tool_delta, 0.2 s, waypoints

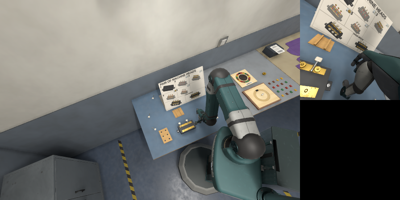R 264 1153 445, -8 100 -2, -2 2 100, 34, tips 15 13 110, 16 80 111, 6 43 74. Base. Camera 1205, -12 87 49, 99 13 0

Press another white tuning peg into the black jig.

R420509494495504533499t500500500i500500500m500500500 B500500500
